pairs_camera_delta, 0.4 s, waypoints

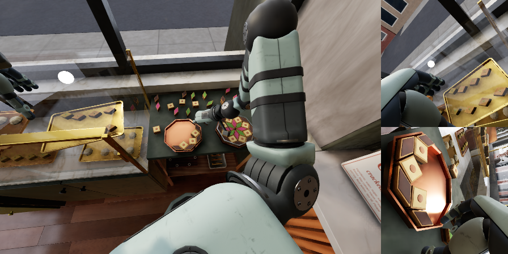R 53 -23 682, 0 18 98, -100 -3 1, 26, tips 13 12 105, 13 66 105, 6 36 62, -8 34 55. L -353 -60 300, 0 53 85, 50 74 -46, 81, tips 13 10 103, 18 -89 104, 3 -89 105, -11 -90 102. Base. Head -30 58. Camera 616, 0 -53 -85

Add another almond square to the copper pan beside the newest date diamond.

R: position x=+103 y=-76 z=+39 rotation rx=-7.1 ry=+12.7 rz=+24.6 grip=+2 thumb thumb_x=+0 thumb_y=-1 thumb_z=+0 index index_x=+0 index_y=+1 index_z=+0 middle middle_x=+0 middle_y=+0 middle_z=+0 ring ring_x=+0 ring_y=+0 ring_z=+0 | L: position x=+1 y=-1 z=+0 | base forward=+0 left=+0 turn_left=+0.0
